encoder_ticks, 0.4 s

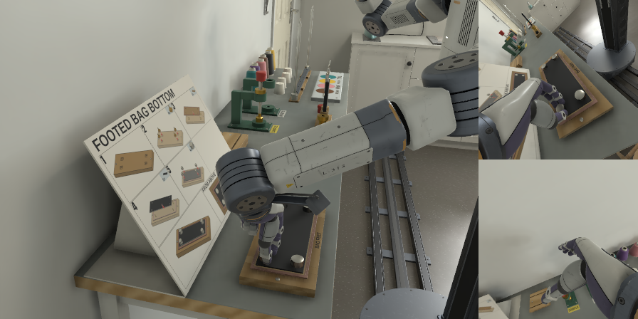R joints 39 64 4 117 -113 84 -91, 544 -362 459, 49 65 -57, 75 -65 -11, 96, tips 15 -12 123, 21 106 124, 4 106 125, -13 107 122, -28 104 102. L joints 72 47 -95 40 131 -85 -120, 558 423 42, 0 0 -100, 23 97 0, 11, tips 19 -34 124, 24 -60 125, 5 -60 125, -10 -41 58, -21 -41 52. Torso joints 782. Base. Camera 576 1036 515, 5 -90 -43, -100 -6 2
2490,2774,2089,3374,763,3000,1015,96,15,-12,123,21,106,124,4,106,125,-13,107,122,-28,104,102,2862,2583,964,2500,3536,1085,686,11,19,-34,124,24,-60,125,5,-60,125,-10,-41,58,-21,-41,52,782,0,0,2048

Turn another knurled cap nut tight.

2487,2774,2092,3374,764,2999,1014,96,15,-12,123,21,106,124,4,106,125,-13,107,122,-28,104,102,2869,2522,958,2415,3494,995,565,0,15,-61,112,21,-47,119,5,-48,118,-11,-42,57,-21,-41,52,782,0,0,2048
